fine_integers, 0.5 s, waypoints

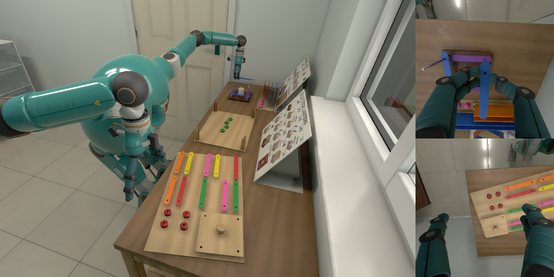R 365 -471 251, 0 0 -100, 0 100 0, 126, tips 0 -75 146, 12 74 147, -12 74 147. L 369 714 126, 1 0 -100, 1 100 0, 13, tips 0 16 145, 12 -15 147, -12 -15 147. Base. Camera 643 -831 666, -24 78 -57, 95 31 3
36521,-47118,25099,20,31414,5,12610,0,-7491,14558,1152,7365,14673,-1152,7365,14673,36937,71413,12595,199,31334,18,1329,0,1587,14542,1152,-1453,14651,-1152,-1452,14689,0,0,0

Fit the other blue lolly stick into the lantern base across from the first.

36534,-47099,25070,20,31414,3,12610,0,-7487,14560,1152,7360,14675,-1152,7360,14675,37032,71455,5440,202,31332,17,17,0,650,14175,1152,-841,14463,-1152,-722,14453,0,1,0
